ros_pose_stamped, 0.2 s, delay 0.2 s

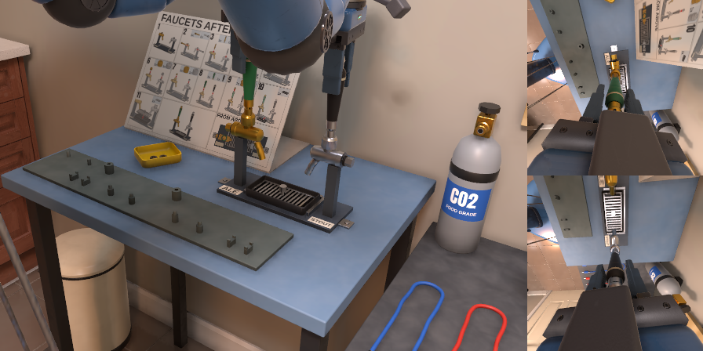R 642 -90 1099, 0 0 -100, 99 13 0, 38. L 641 80 1099, 0 0 -100, 95 -32 0, 38. Base. Camera -143 -435 1360, 76 46 -46, 54 -84 4
right_pose: {position: {x: 0.6419, y: -0.0903, z: 1.0986}, orientation: {x: -0.659, y: -0.752, z: 0.000, w: 0.001}}
right_gripper: {position: 0.0384}
left_pose: {position: {x: 0.6415, y: 0.0802, z: 1.0988}, orientation: {x: -0.811, y: -0.585, z: 0.000, w: 0.002}}
left_gripper: {position: 0.0384}
base: {forward: 0.0000, left: 0.0000, turn_left: 0.000}

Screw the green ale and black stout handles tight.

right_pose: {position: {x: 0.6425, y: -0.0898, z: 1.0989}, orientation: {x: -0.238, y: -0.971, z: 0.001, w: 0.001}}
left_pose: {position: {x: 0.6413, y: 0.0807, z: 1.0990}, orientation: {x: -0.454, y: -0.891, z: 0.001, w: 0.003}}
base: {forward: 0.0000, left: 0.0001, turn_left: 0.000}
